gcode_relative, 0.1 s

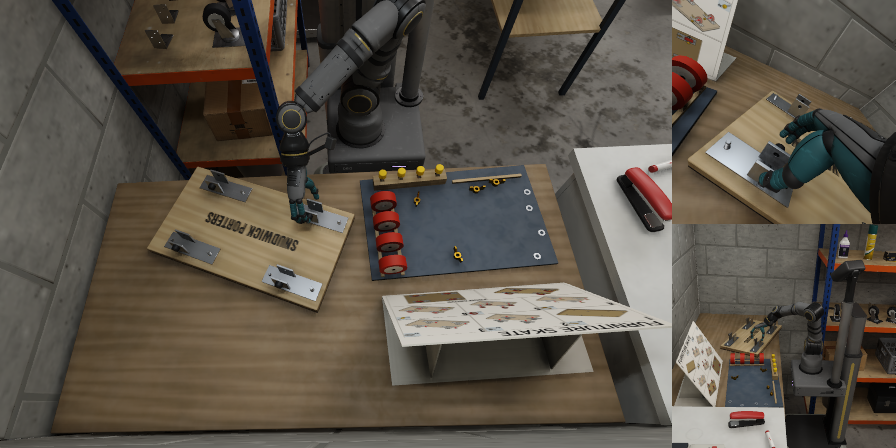R 399 -132 81, 12 27 -95, 93 -36 1, 55, tips 12 5 104, 18 73 105, 4 73 106. Base. Camera 842 -33 890, -44 -4 -90, 1 100 -5

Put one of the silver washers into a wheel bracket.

G91 G1 X-0.2 Y0.3 Z10.1 A0.0 B0.0 C0.0 S56.1
